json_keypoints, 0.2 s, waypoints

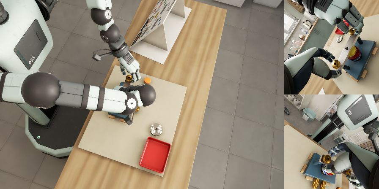R 473 -58 136, -1 0 -100, -96 27 1, 36, tips 12 15 104, 20 64 105, 5 64 105, -8 34 55. L 470 69 135, -1 -1 -100, -94 33 0, 36, tips 13 -15 104, 20 -64 105, 5 -64 105, -9 -34 55. Base. Camera 624 -368 936, -9 42 -90, 95 31 5
{"right": {"points": [474.2, -58.0, 256.2, 500.3, -65.6, 136.0, 446.0, -50.1, 136.5], "thumb": [12.4, 14.6, 104.4], "index": [20.0, 63.5, 105.4], "middle": [5.3, 63.9, 105.4], "ring": [-8.5, 33.6, 55.2]}, "left": {"points": [470.5, 70.9, 254.6, 443.0, 78.7, 134.7, 496.3, 60.2, 134.5], "thumb": [12.5, -14.8, 104.3], "index": [19.8, -63.8, 104.9], "middle": [5.2, -63.8, 105.4], "ring": [-8.7, -33.5, 55.5]}, "base": [0.0, 0.0, 0.000]}

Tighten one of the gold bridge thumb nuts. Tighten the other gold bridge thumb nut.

{"right": {"points": [473.7, -57.5, 254.6, 500.6, -53.6, 134.3, 444.4, -62.1, 134.9], "thumb": [12.3, 14.8, 104.4], "middle": [5.2, 64.1, 104.8], "ring": [-8.5, 33.6, 55.3]}, "left": {"points": [471.0, 70.6, 252.9, 442.6, 66.0, 133.0, 498.6, 71.8, 132.8], "thumb": [12.5, -15.2, 104.1], "index": [19.8, -63.9, 104.9], "ring": [-8.7, -33.5, 55.6]}, "base": [0.0, 0.1, 0.000]}
